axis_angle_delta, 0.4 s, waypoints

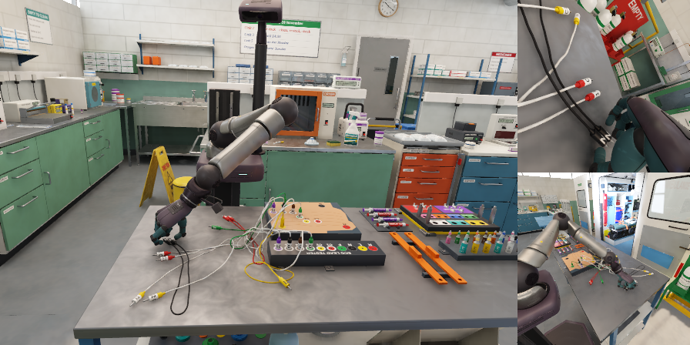R 520 -148 2, -19 -20 -96, 64 -76 4, 22, tips 17 21 106, 17 73 108, 6 44 74, -10 40 66, -21 39 60. Base. Camera 1384 43 506, -95 8 -30, 7 100 5

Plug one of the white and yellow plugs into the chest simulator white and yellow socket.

position: 0.0 0.1 -0.6; rotation: 0.02 -1.00 -0.05 0.2; gripper: 1.8; thumb: 0.1 0.5 0.1; index: 0.1 -0.5 0.0; middle: 0.0 0.0 0.0; ring: 0.0 0.1 0.0; little: 0.0 0.0 0.0
base: 0.0 0.0 0.0
